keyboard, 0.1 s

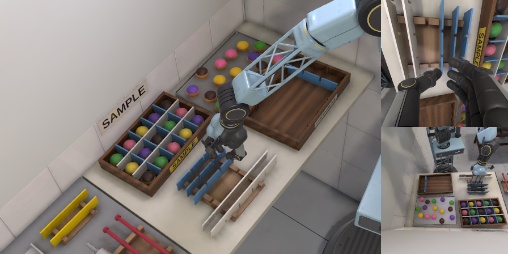R -68 1391 1038, -15 98 14, -74 -21 64, 12, tips 0 -19 176, 30 17 178, 0 17 178, -30 17 178. Base. Camera 1508, -10 77 63, 99 13 0

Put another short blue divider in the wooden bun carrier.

> a12 f3 s13
